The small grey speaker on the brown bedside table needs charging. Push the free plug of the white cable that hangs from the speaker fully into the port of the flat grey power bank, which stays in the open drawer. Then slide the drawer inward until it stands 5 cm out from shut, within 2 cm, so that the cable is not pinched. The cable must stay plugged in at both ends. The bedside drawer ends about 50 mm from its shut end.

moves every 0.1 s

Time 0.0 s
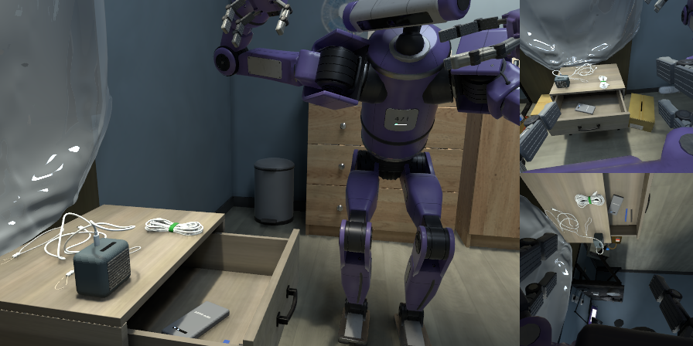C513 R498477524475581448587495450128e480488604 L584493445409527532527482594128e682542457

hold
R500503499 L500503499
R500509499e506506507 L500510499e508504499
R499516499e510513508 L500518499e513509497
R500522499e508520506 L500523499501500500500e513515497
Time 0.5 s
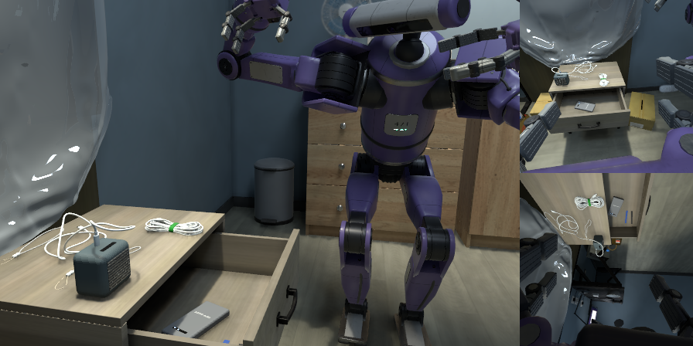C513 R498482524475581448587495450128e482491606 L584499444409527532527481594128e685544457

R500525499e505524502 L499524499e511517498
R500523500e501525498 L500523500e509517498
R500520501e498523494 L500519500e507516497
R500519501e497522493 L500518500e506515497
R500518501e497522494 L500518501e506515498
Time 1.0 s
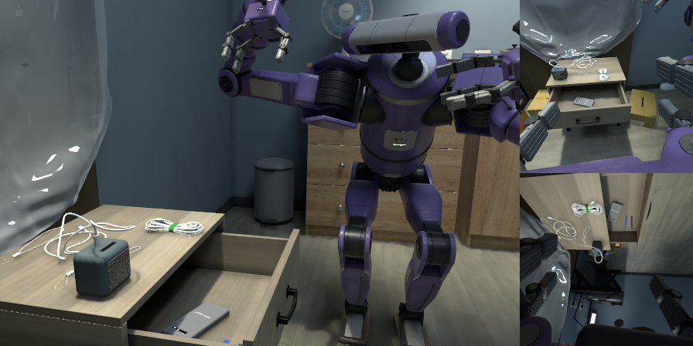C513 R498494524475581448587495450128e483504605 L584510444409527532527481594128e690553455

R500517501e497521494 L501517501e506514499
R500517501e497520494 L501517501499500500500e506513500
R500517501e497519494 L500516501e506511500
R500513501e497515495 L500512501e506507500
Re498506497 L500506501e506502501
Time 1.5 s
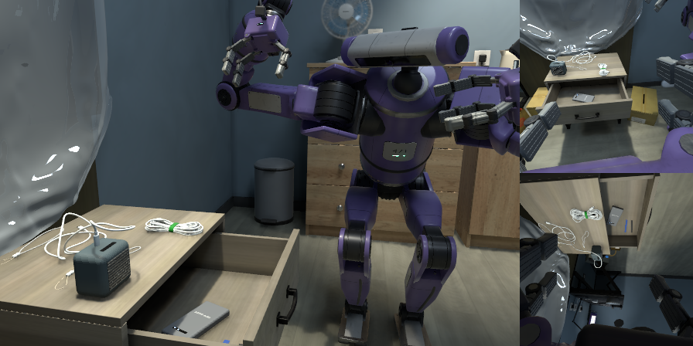C513 R498503524475581448587495450128e481515602 L584518445409527531527482595128e693560455

R501501500
hold
hold
L497502500499500500500
L493505500498501499460
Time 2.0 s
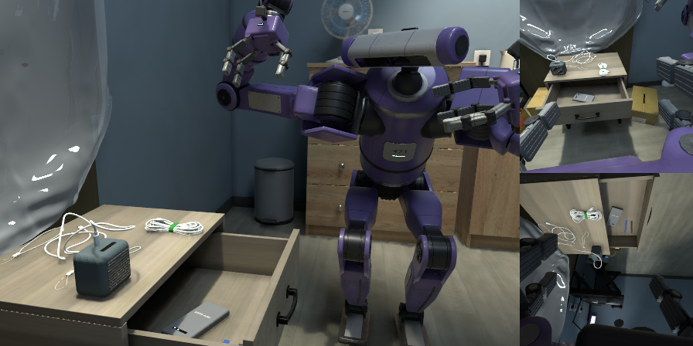C513 R498502524475581448587495450128e481515602 L583519445409528531527483595128e693559455

L486508501495502498460
L480511501493502497460
L473515502490502495500
L467519501488502494460
L461522502486503494460
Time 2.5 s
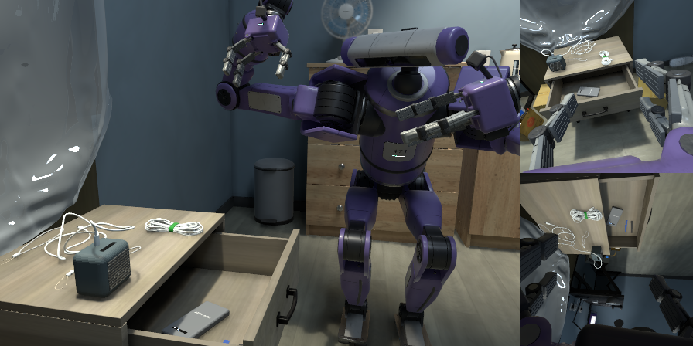C513 R498502524475581448587495450128e481515602 L569527446414541530531497595077e685557449

L458524502485504493460
L457525502484504493460
L456525502483504493460
L456525502484503493467
L457525502484503493500
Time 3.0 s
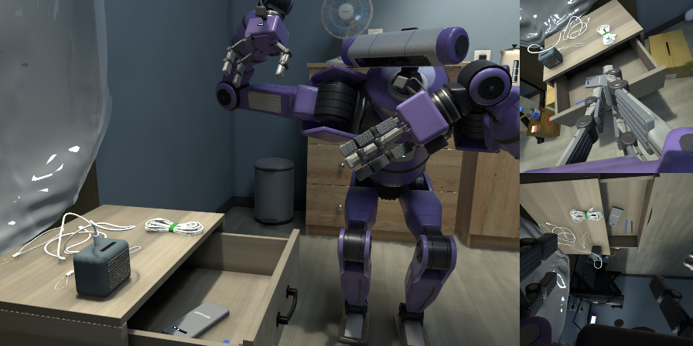C513 R498503524474581448587495450128e481515602 L545541447422559521540520590007e664552440

L457525502484504493500
L456524502484504493500
L456524502483503493500
L456525502483503493500
L456525502484504493500
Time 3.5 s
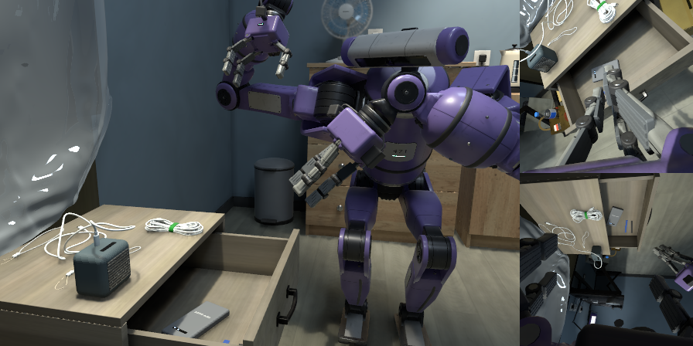C513 R498503524474581448587495450128e481515602 L521555448433574507551539577007e640547436

L456524501484504493500
L457524502484503493500
L457524502484503493500
L456525502483504493500
L456524502483504494500
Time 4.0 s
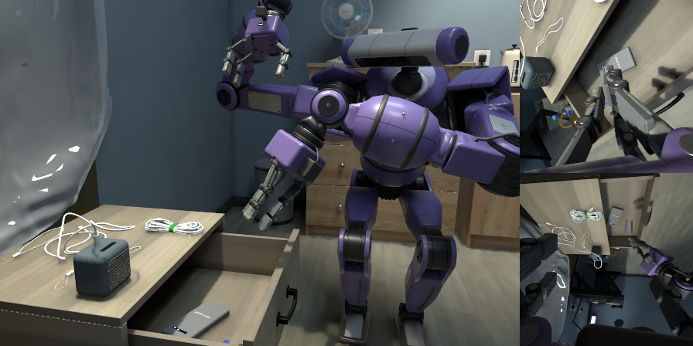C513 R498503524474581448587495450128e481515602 L497568449444582488563552558007e614541440

L460522502485503494500
L464520501487503495500
L470516501489503496500
L477512501491502497500
L484508501494501498500
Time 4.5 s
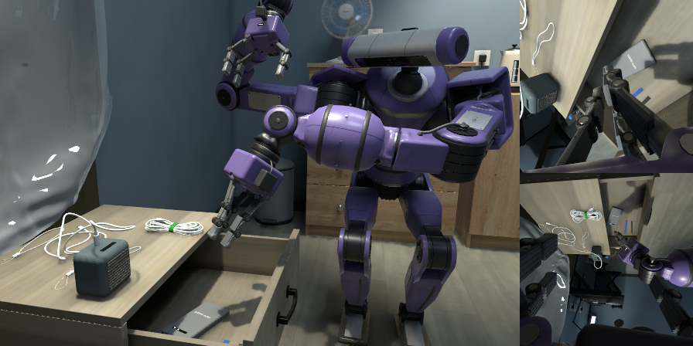C513 R498503524475581448587495450128e481515602 L480577450450582473570557543007e594537449

L490505501497501499500
L496503500
L499501500499500500500
hold
hold
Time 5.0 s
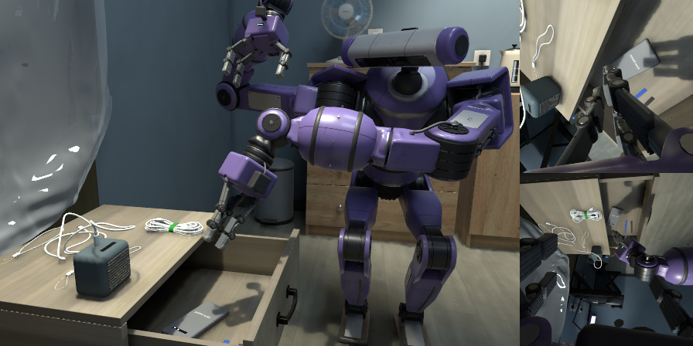C513 R498503524475581448587495450128e481515602 L478578450450582471571557541007e591537451

R495501498500502499500 L500508500
R490503496499504499460e498504497 L500517500
R482506492499506498460e496508496 L500529500
R475507489498509496460e496509495 L500538500
R466509486497513495500e496510494 L499543500
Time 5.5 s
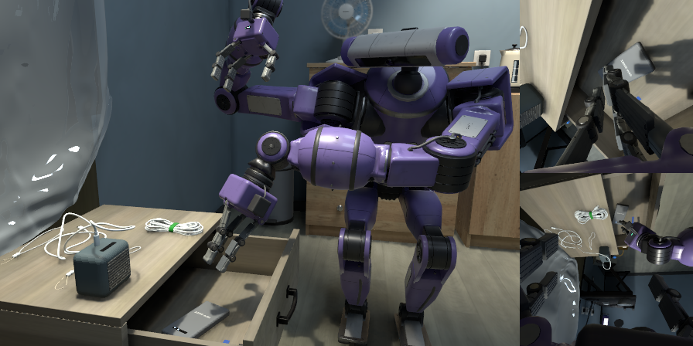C513 R489505520473582449580489441122e480518601 L478592450450582471571557541007e592543452

R459511483497516495460e496509495 L497542498
R456513481497517494460e496507494 L492537495
R455513481497517494460e498504498 L488530494
R454513480496518494460e500496499 L488525493
R454512480496518495460e501489500 L489521494
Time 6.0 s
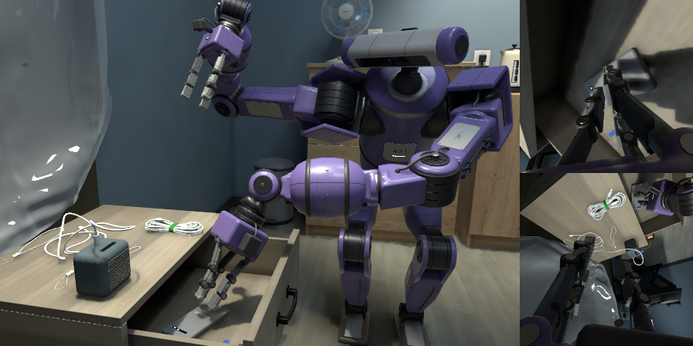C513 R464512510468583454555477420034e478520598 L473610447451582472571557541007e588552458

R454512481496518495477e503484504 L491515495
R454513481496518494500e502480501 L494512497
R456513481497517494500 L496510497
R459513483497517494500 L497510498
R464514485496518495500 L498508499
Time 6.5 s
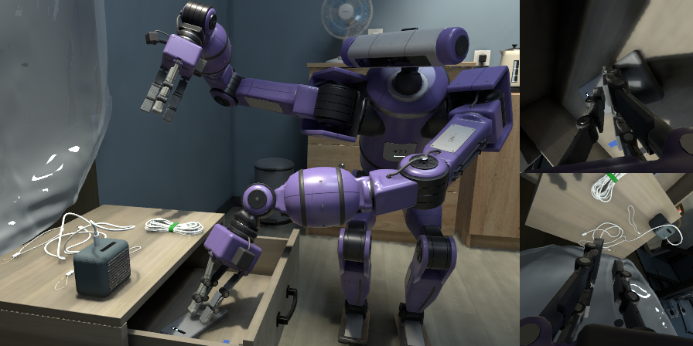C513 R441519500464585460523467408021e477511596 L470616445450582471571558541006e585554462

R469515487496518495500 L500507501501499500500
R474516489496518494500e493497487 L505505504501496499500
R479516490496518494500 L510504509502494497500
R482515492496517494500 L515503516503491495500
R484516493497517494500 L519502520504488495500
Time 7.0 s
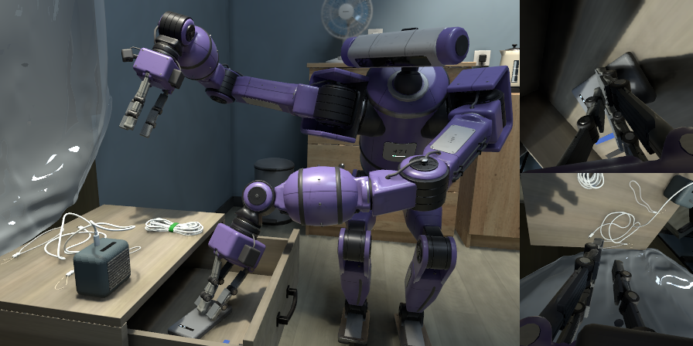C513 R428528495463587467488460409021e474509590 L475617450457585469568553550005e585555463

R484517493497517494500 L521502522504487495500
R484517493497517494500 L521502522505487494500
R484516493497517493500 L520502524506487494500
R484516493497517493500e494500487 L519502525506486495500
R484517493497518494500e494502487 L518502525506486495500
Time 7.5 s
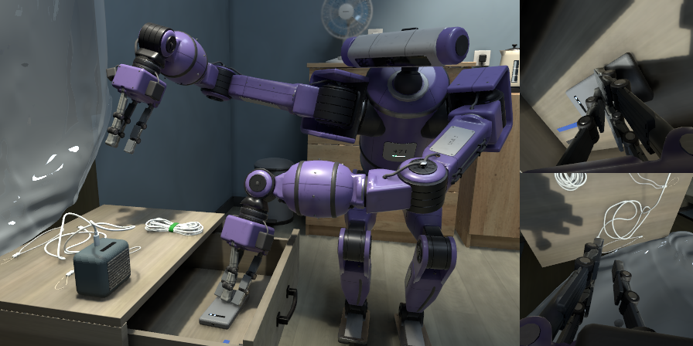C513 R419537491465590474454459421021e471507583 L486617463473591468557542570005e585557463

R484516493496517494500 L517502526506486495500
R484516493496517494500 L517502526506485495500
R484516493497517494500 L516502527506485496500
R484517493497517494500 L514503526506487497500
R484516493497517494500 L512503524505488497500
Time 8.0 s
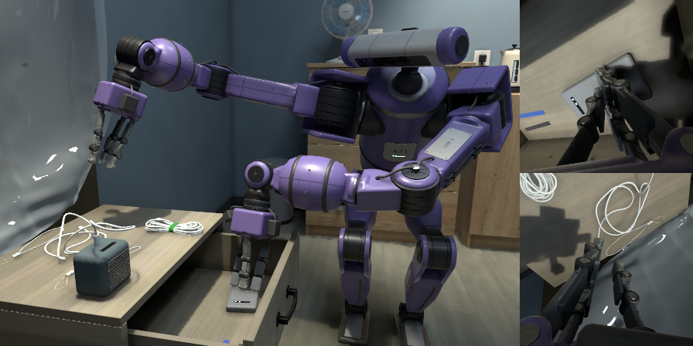C513 R411546487468593479427462444021e468506575 L494617477486595472539531586005e583559467

R484516493497517494500 L509503519503491498500e497509509
R484517493497517494500 L506503515502495499500
R483517493497517494500 L505503511
R484516493497517493500 L503503508
R485517493497516493500 L502503506
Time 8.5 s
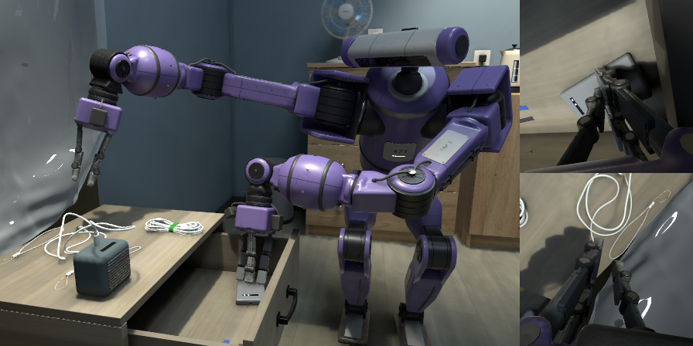C513 R402555483475595484408471473021e465505564 L496617483489596472534530589005e582562470

R485518493497515494500 L501503505
R488519495499513493500 L501503503
R491520496501511491500
R494522497503507490500
R497523499504504489500
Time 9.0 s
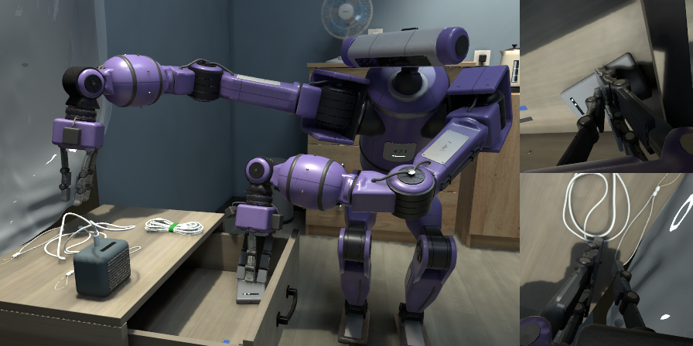C513 R397567481489599489401488492021e463505549 L496617484489596473534530589005e581562470

R499521500504502490500
R500517500503500492500
R500511500502500495500
R500507500502500497500
hold
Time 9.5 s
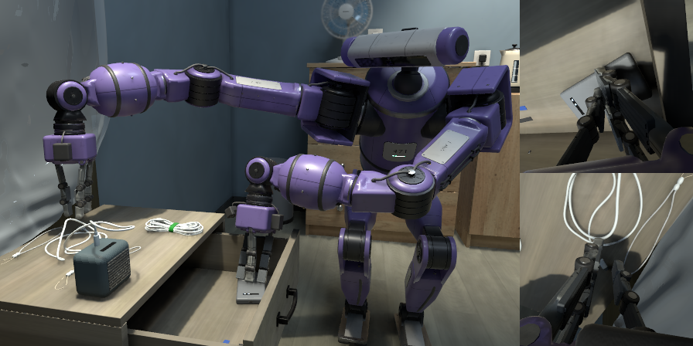C513 R397573481500600493400500493021e463508536 L496617484489596473534529589005e581562470

hold
hold
L501500501
R500501499 L500496500500499500500
R500503500 L499493495499496500500
R501506502 L498493491499493500500
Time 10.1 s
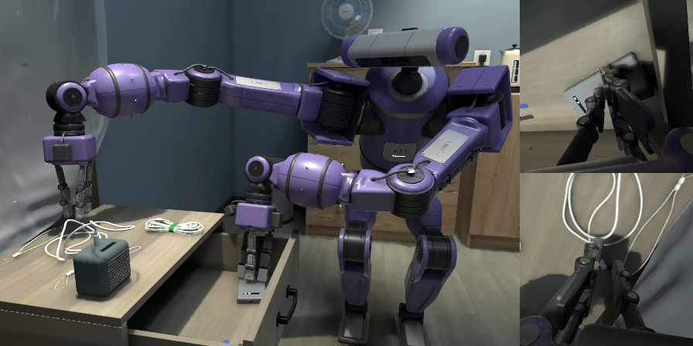C513 R397574481500600494400500492021e463508536 L496615483490595472531530590007e581561470

R501509503500501499500 L497496487499490501500e497503506
R500511503 L497501486498489501500e497509510
R500512502500501500500 L499507491498493500500e498508508
R501511502 L500509497e499505504
R500508502500501500500 L500507500e501501500
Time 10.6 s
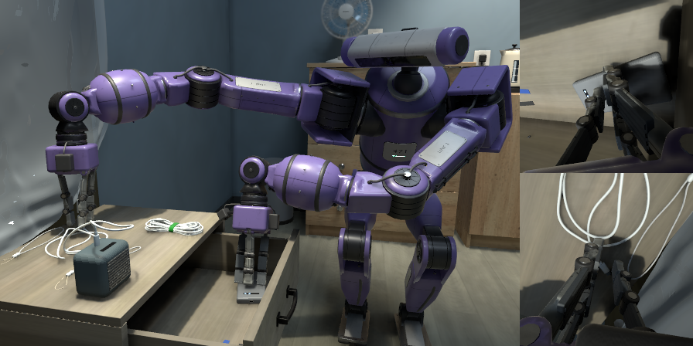C513 R397579483501600494400500494021e463509537 L495616478494595468519532593006e580563474

R499507501 L500508500500501500500e501498497
R500507500 L500508502501506500500e502495493
R500507500 L501508504501510500500e506497491
R500506500 L503506507501512500500e507501492
R500505499 L502504508501513500500
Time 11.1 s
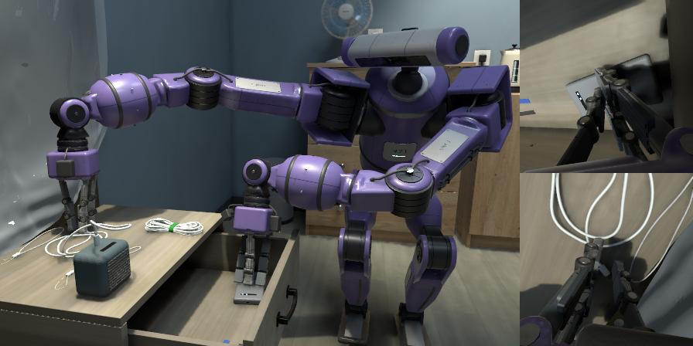C513 R397583483501600494400500495021e463509537 L496617480490595470530532590005e581562470

R500504499 L501504508502511499500
R499504500 L501504505502508499500
L501504502501505500500
L501504501
hold
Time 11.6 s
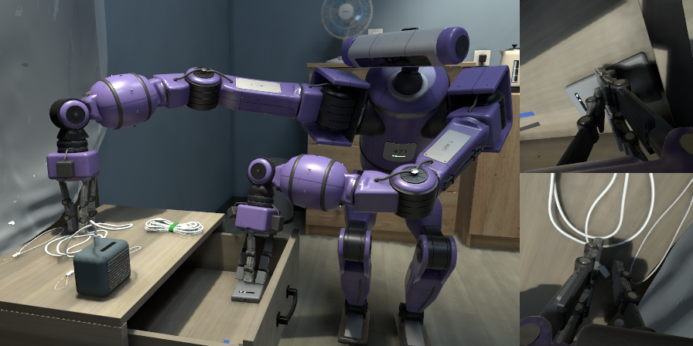C513 R397583483501600494400501495021e463510537 L496617483486595473541531586005e582562469

hold
R500504499 L501504502503501499500
L501504504504502498500
L501504505505502497500
R499504499500499500479 L501504505505502498500
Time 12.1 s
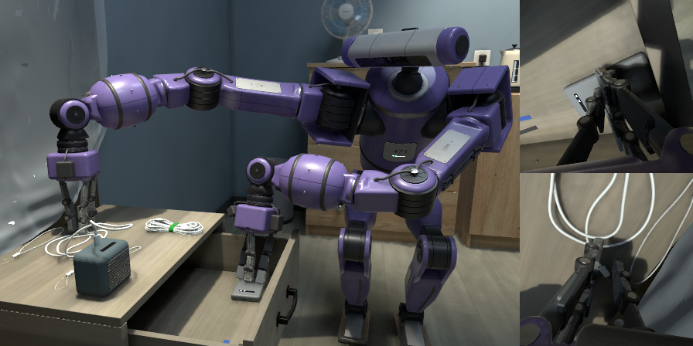C513 R397583483501600494400501495021e463510537 L496617484488597477543526586005e582561469

L502505504
L501505503502501499500
R499503499499500501500
R499503499
hold
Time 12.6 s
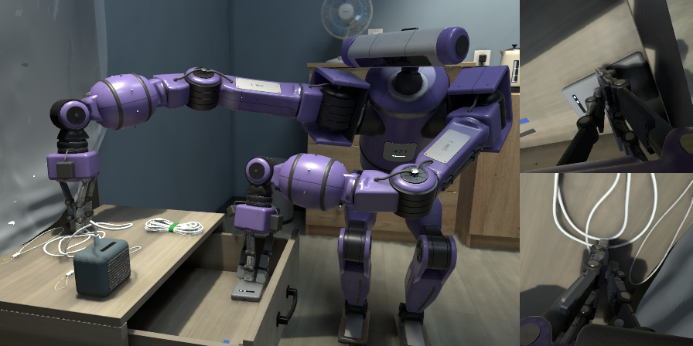C513 R397583483500600493400500494006e463510537 L496617484489597479544524586005e582561469

hold
hold
R500500500
R500498500 L500505503501502500500
R499493500 L500505503501503500500
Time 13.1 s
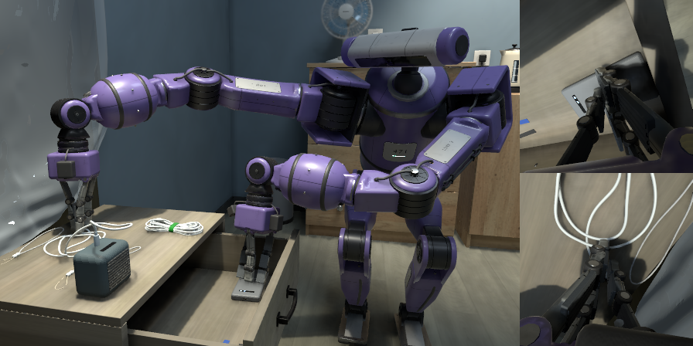C513 R397583483500600493400500494006e463509538 L496617484489597479546524586006e582561469

R500488499 L500505503501503500500
R501480498499501502500 L499505503501504500500
R502472497498503504500 L499505503501504500500
R503463495496504506500 L500505503501503500500
R504458493495505508500 L500505503501503500500
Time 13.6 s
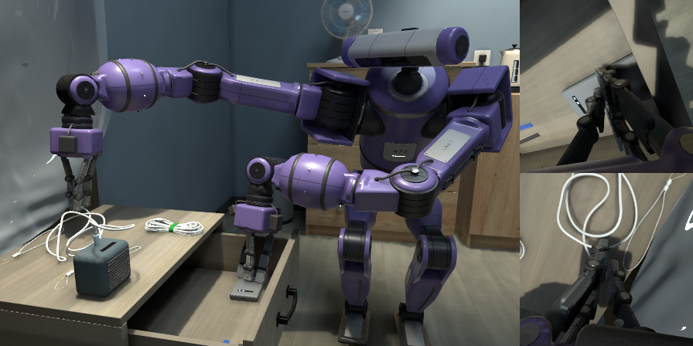C513 R398567481492599489400492499006e463506545 L496617485488597479550524583005e582561469

R506453492494505510500
R507451491493506511500e501498526 L500505502
R508451490492507511500 L500505502501500500500
R510453489492507510500 L500505502500499499500
R515457487492509509500 L500505502499498499500
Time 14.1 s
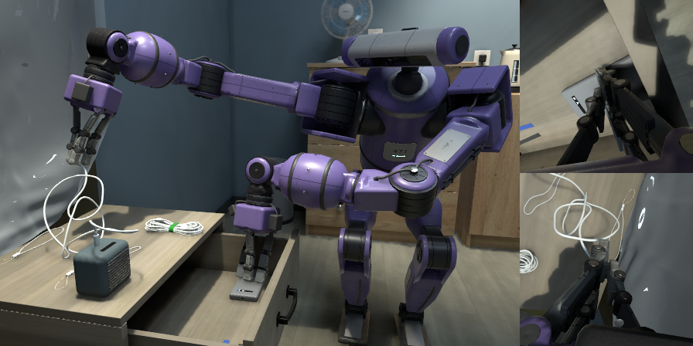C513 R403540476470593478405472514006e464504558 L496617485488597478550525583005e582561469

R520461484490510507500 L500505502498497500500
R525465480489511505500 L500505501498497500500
R529470479488512503500 L500505502498497499500
R534476478488512502500 L500505502497497499500
R536481479489512500500 L500506502496497499500
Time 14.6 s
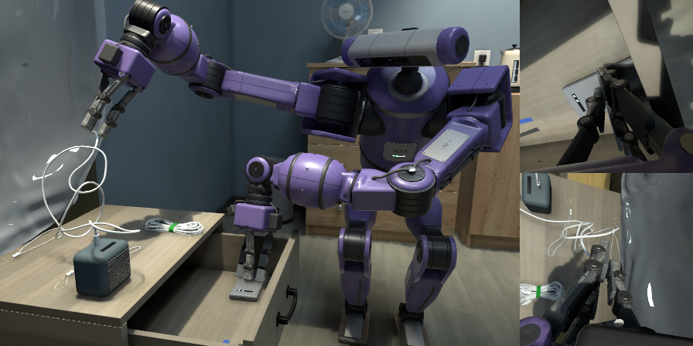C513 R419523465456584468414471541006e465503561 L496616485488596475545528585005e581561470

R539489479490512497500 L500506502496497498500e495504509
R542498480491511495500 Le495507511
R545506481492510493500 L500507503497499498500
R547511482493510491500
R547514483493510490500
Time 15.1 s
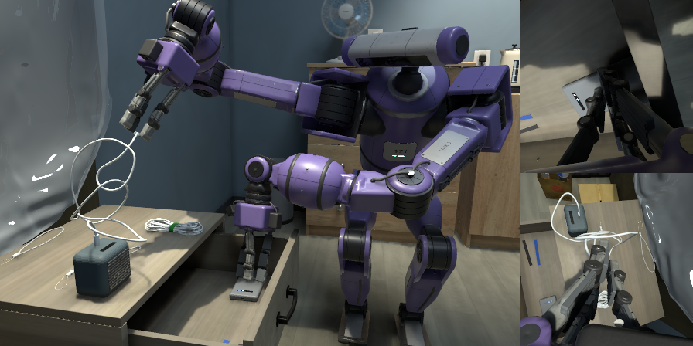C513 R444524455458583463422488562006e464502556 L496616485489596474543528586005e581563471

R547516483494510490500
R545519485495510489500
R542523486496510489500
R536529489499510490500
R531535493501510490500
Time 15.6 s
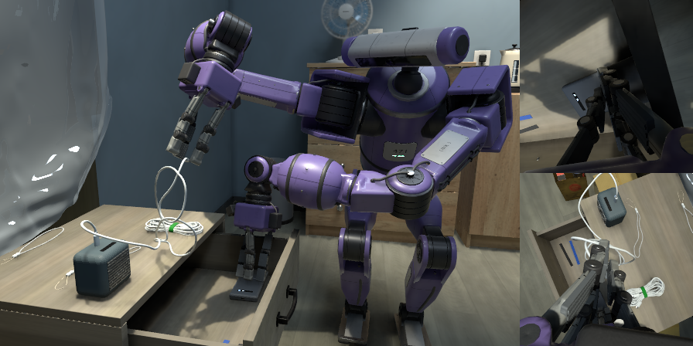C513 R467536447466588466435505576006e464502548 L496616485489596474543528586005e581563471

R526542496504510489500
R522547498506509489500
R520550499506509489500
R518550501506509489500
R517549501507508489500
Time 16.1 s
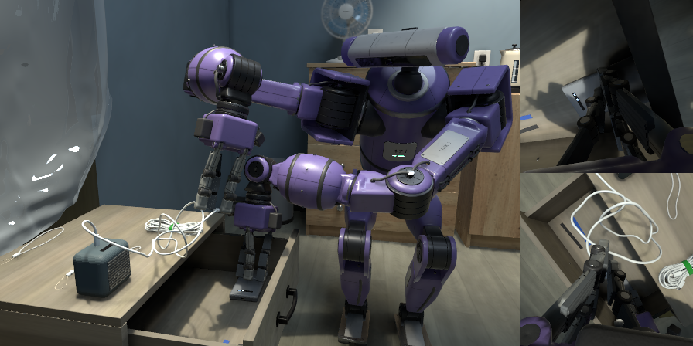C513 R478560447478595479450508586006e464504539 L496616485489596474543528586005e581563471

R515549501506507491500e501505485
R511548502505506493500e501504487
R508545503505504494500e501504488
R505546504504502495500e500508490
R503545504503500497500e500509491
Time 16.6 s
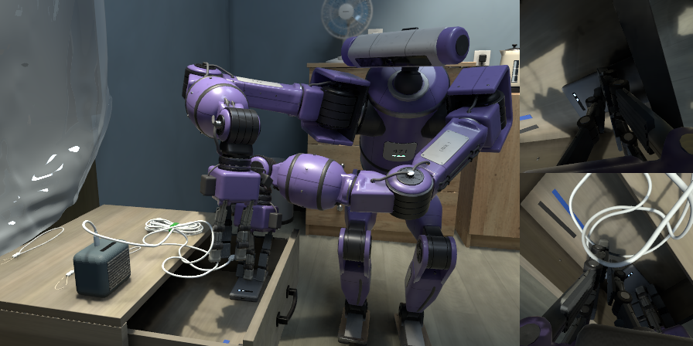C513 R484588448490599492460504591006e464507532 L496616485489596474543528586005e581563471

R501544506503500497500
R501542506503500497500
R501540508503500498500
R501535509502500499500
R502529511501500499500
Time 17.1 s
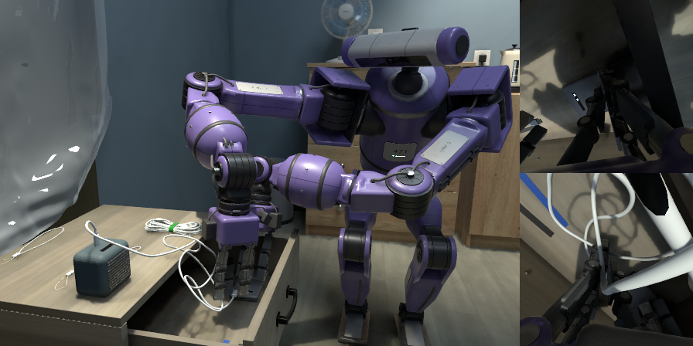C513 R485610452493600497460500591006e464513527 L496616485489596474543528586005e581563471

R503524512
R503518511500500499500
R502513510
R501509507
R500506504
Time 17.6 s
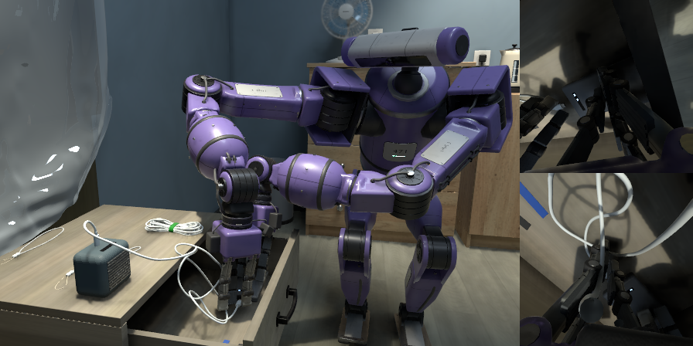C513 R487617457494600497459500591006e464515528 L496616485489596474543528586005e581563471

hold
hold
hold
R501501503500503500500 L500506501
R502501505500506500500 L500506500498500499500
R501501506500507500500 L500506499498500500500
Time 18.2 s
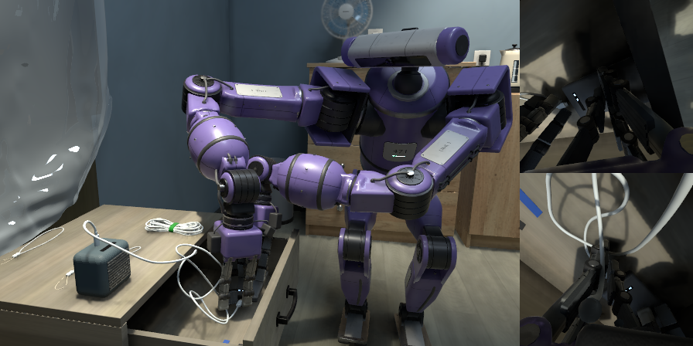C513 R487618459494600497464500593006e464515529 L496616485489596474543528586005e581563471

R501502505501507499500 L500506498499500500500
R500502503501505499500
hold
R500501500500500500500
hold
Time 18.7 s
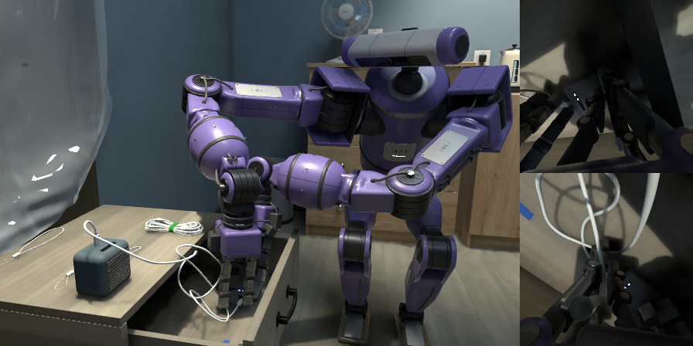C513 R487618460494600498470500595006e464515529 L496616485489596474543529586005e581563471

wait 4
R499501500
hold
hold
hold
R500501501 L500506499
R500501502 L500506500
R500501502
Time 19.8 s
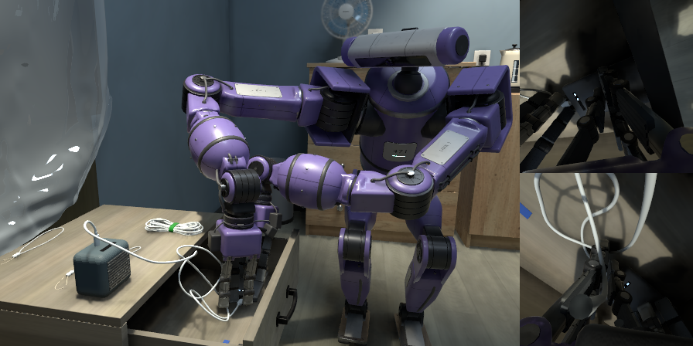C513 R487618461494600498470500595006e464514530 L496616485489596474543529586005e581563471

R500501502
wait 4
R500502501
hold
hold
R499502501500499500500
hold
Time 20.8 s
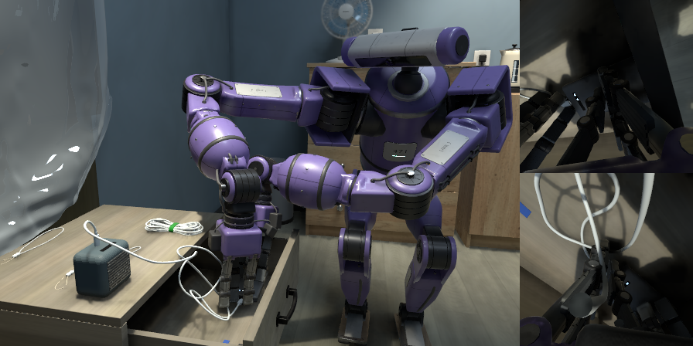C513 R487618461494600498469500595006e463514530 L496616485489596474543528586005e581563471

R498501501500499500500
R498501501501498500500
R498501501501497500500
R498501502500497500500 L501506500
hold
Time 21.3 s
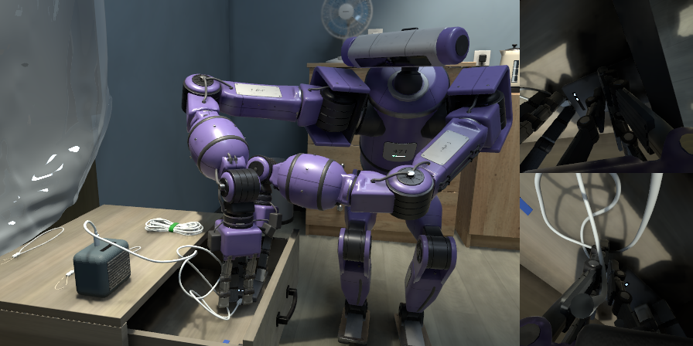C513 R487618461494600497466501594006e463514531 L495616485488596474543528586005e581563471

hold
hold
R498502501501499500500
R498502501501497500500
R499502501501496500500
R499502502501496500500
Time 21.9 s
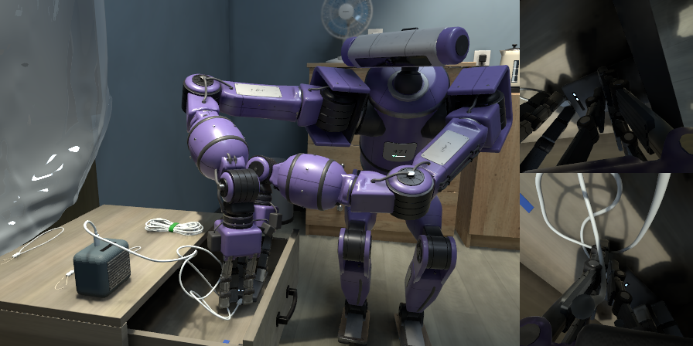C513 R487618461494600497462501593006e463514530 L495616485488596474542528586005e581563471

R499502502501496499500
R500501502502496500500
R500501502502497501500
R500501502502498501500
R500501502501499500500
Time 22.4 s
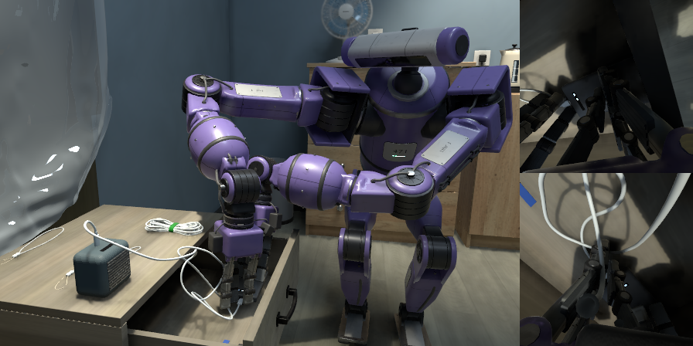C513 R487618461494600498457499590006e463515530 L495616485488596474542528586005e581563471

hold
hold
R500502502502499498500
R500502502503499497500
R500502502502500497500
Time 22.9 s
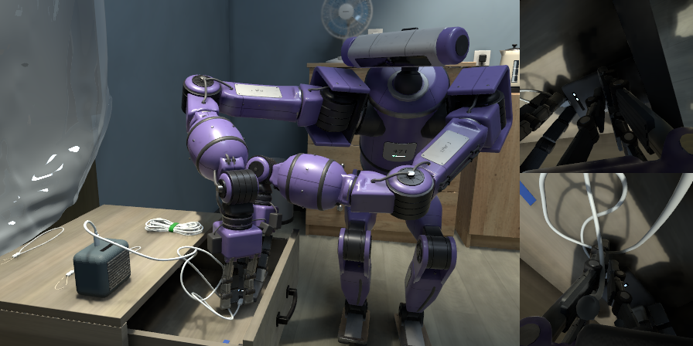C513 R487618461496600499456499590006e463515530 L495616485488596474542528586005e581563471

R500502503501500498500
R500501503502499500500e501497498
R500501503502499502500
R501501502502500503500
R500501502502500502500
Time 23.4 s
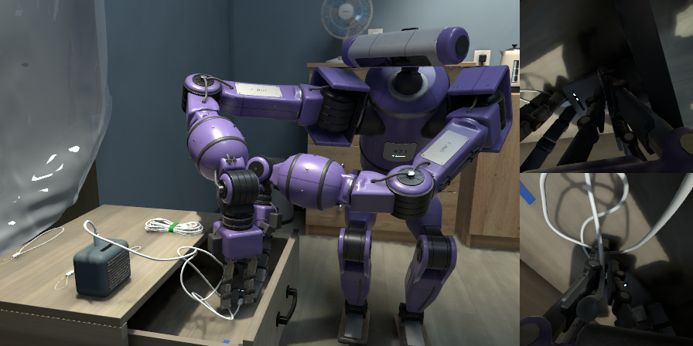C513 R488618461495600500456497590006e464514528 L495616485488596474542528586005e581563471

R500501502501500500500
R500501502500500498500
hold
hold
R500501501
